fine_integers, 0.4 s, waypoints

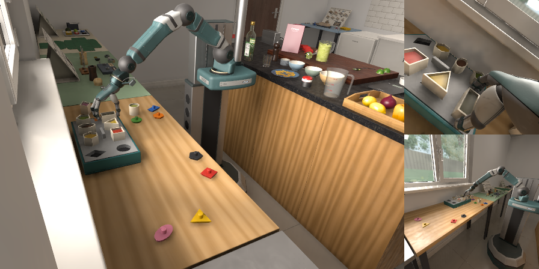R 244 -670 77, 14 0 -99, 6 -100 1, 68, tips 16 4 124, 24 87 125, 6 87 125. Base. Camera 1457 -833 643, -78 41 -48, 44 90 5
24442,-66959,7693,31316,879,2185,6818,1565,377,12432,2369,8720,12535,638,8672,12500,0,0,0

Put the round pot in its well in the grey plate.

24440,-66973,7891,31306,868,2169,7188,1465,354,12432,2363,9098,12526,635,9066,12494,0,0,1
